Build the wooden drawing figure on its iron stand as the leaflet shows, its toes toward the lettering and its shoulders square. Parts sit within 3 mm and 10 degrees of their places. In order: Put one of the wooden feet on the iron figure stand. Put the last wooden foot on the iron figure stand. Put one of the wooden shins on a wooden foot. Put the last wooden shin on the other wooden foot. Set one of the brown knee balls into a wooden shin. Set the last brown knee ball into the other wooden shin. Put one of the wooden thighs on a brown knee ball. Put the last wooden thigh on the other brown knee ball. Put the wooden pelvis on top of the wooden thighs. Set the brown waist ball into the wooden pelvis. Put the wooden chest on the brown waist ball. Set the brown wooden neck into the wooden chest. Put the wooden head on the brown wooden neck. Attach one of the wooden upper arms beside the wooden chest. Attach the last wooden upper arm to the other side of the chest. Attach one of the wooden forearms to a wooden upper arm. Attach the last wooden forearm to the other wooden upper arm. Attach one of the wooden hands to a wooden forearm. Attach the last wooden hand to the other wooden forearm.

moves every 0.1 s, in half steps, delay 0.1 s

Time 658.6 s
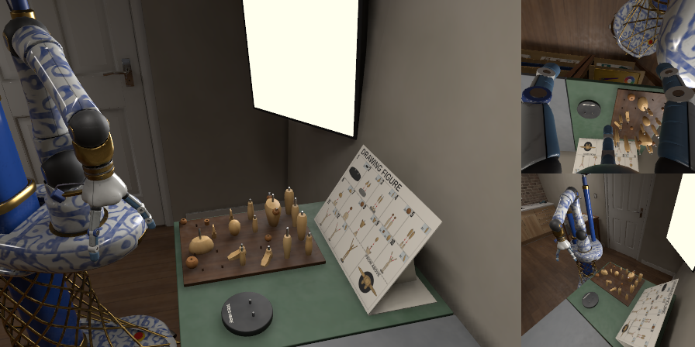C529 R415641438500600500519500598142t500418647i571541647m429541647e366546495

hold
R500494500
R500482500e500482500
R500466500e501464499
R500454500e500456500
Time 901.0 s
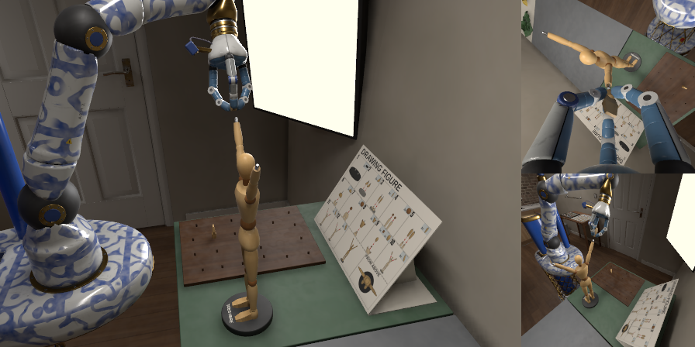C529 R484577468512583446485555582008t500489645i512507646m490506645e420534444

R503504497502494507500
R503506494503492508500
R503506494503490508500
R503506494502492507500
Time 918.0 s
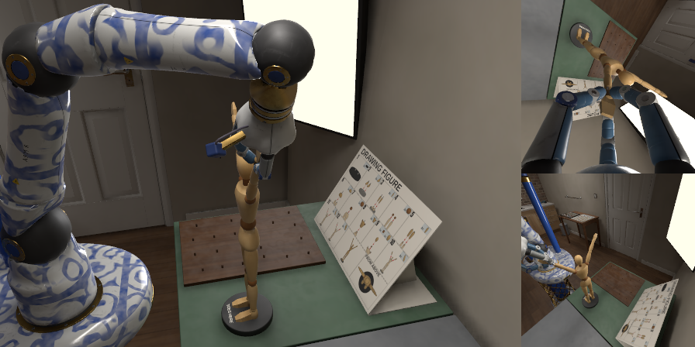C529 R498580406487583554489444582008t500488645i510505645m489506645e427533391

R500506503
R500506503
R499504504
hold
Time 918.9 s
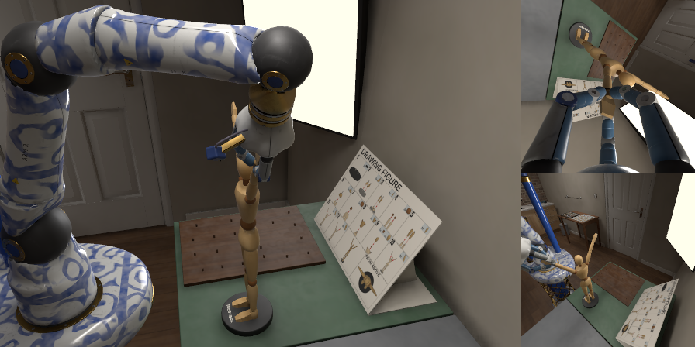C529 R498582407487583554489444582008t500488645i510505645m489506645e426533391

R499506501
R499506504
R499504504
R500504503
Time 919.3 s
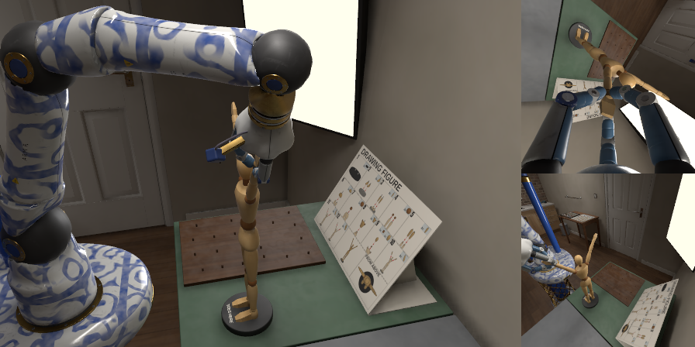C529 R497583408487583554489444582008t500488645i510505645m489506645e426533391

hold
hold
hold
Rt500505497i493497496m507496496
Rt500501500i499500500m501500500
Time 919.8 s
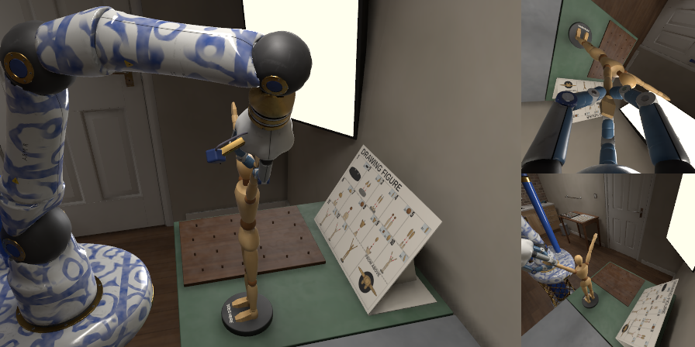C529 R497583408487583554489444582008t500488645i510505645m489506645e426533391

Rt500499500i501500500m499500500
Rt500498500i501501500m499501500
Rt500498500i502501500m498501500
Rt500497500m498501500
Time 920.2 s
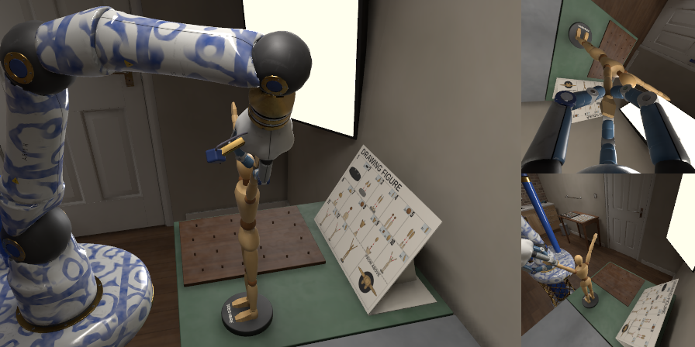C529 R497583408487583554489444582012t500486646i512506646m487507646e426533391

Rt500491500i509505500m492505500
Rt500486500i513508500m487507500
Rt500487501i513508501m489507501
hold
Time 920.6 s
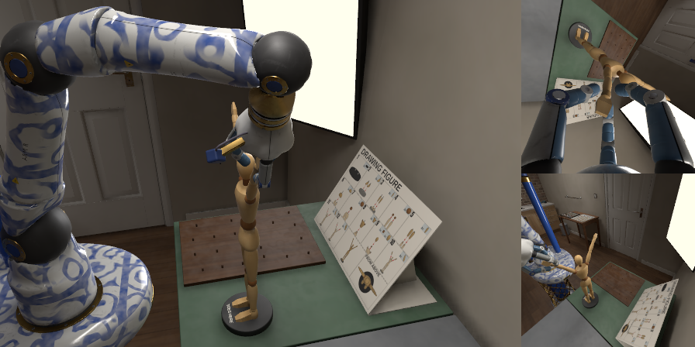C529 R497583408487583554489444582032t500475646i520511646m479512646e426533391

Rm497502501
hold
R500490494
R502474483
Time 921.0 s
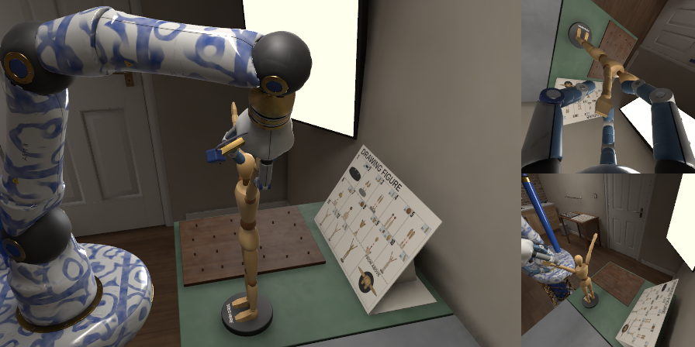C529 R497583408487583554489444582044t500470647i526515647m474515647e426533391

R506464473
R507464471
R508478464
R511498450
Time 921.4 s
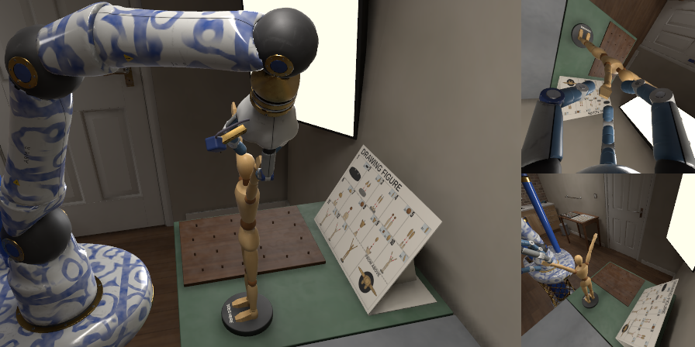C529 R499576402487583554489445582044t500470647i526515647m474515647e428534390

R511518434
R512532422
R512540416
R511542417
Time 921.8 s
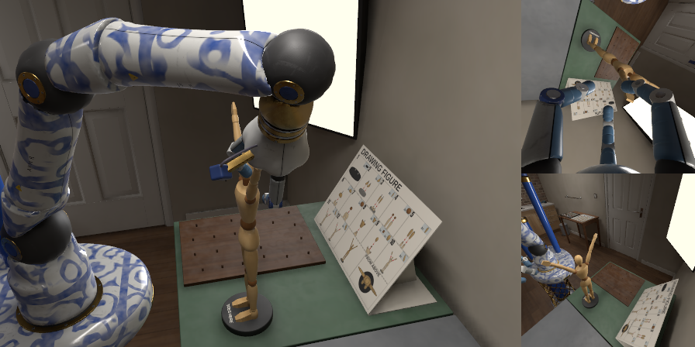C529 R501581387487583554489444582044t500470647i526515647m474515647e434537384

R510536430
R508526447
R504516469
R501508487
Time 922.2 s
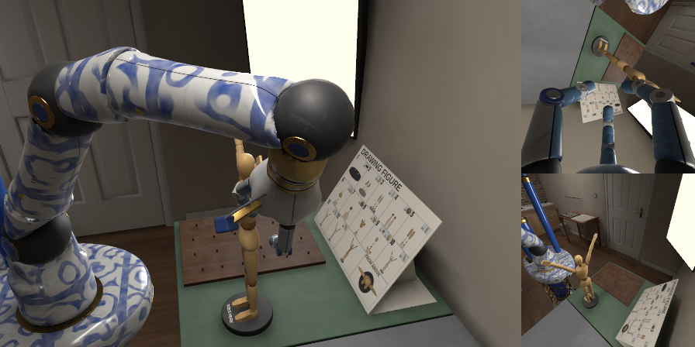C529 R503588373487583555489444582044t500470647i526515647m474515647e439542376

hold
hold
R479498497
R451498491
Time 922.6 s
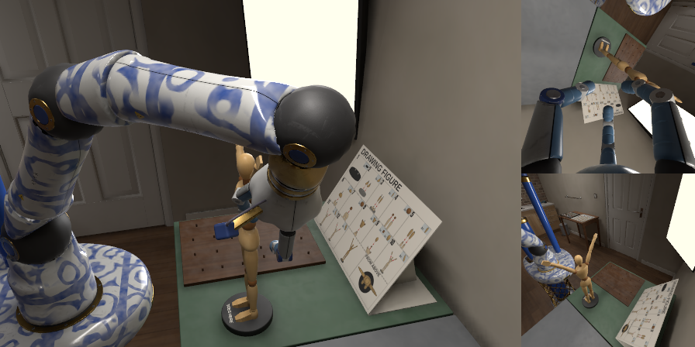C529 R503588372487583554489444582044t500470647i526515647m474515647e440543376

R426498486
R414498481
R426498483
R447500490
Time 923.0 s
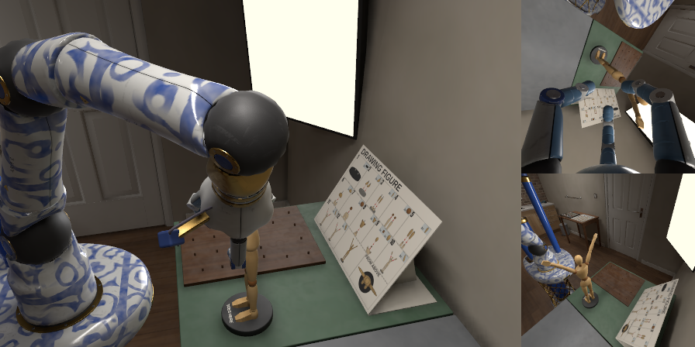C529 R487588368488583554489444582044t500470647i526515647m474515647e428536379

R473500494
hold
hold
hold
